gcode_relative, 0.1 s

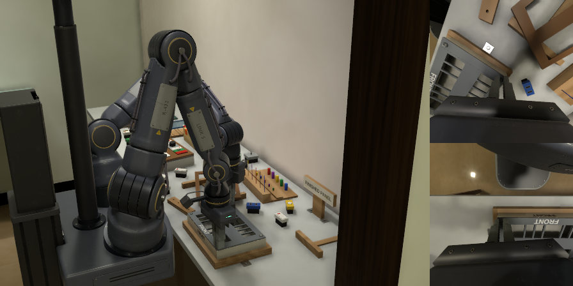R 277 -184 824, 1 -1 -100, -9 100 -1, 7. L 404 20 823, 0 -1 -100, 87 50 0, 7. Base. Camera -200 -1285 1576, 37 86 -36, 92 -40 -2

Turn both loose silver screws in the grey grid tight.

T1 G91 G1 X-0.1 Y-0.6 Z0.1 A0.1 B0.1 C0.0 S0.4
T2 G91 G1 X0.0 Y-0.1 Z0.0 A0.3 B0.0 C0.0 S0.3
